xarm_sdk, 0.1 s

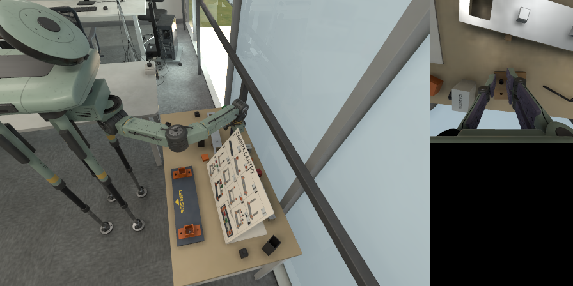R 855 -13 36, 0 0 -100, -22 97 0, 21. Base. Camera 587 -794 939, 12 64 -76, 99 -14 4
arm.set_servo_cartesian([854.5, -12.5, 35.8, -180.0, 0.3, -167.1])
arm.set_gripper_position(147)
base.move(0.0, 0.0, 0.0)

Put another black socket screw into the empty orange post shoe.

arm.set_servo_cartesian([854.4, -12.2, 35.6, -180.0, 0.3, -167.1])
arm.set_gripper_position(0)
base.move(0.1, 0.0, 0.0)
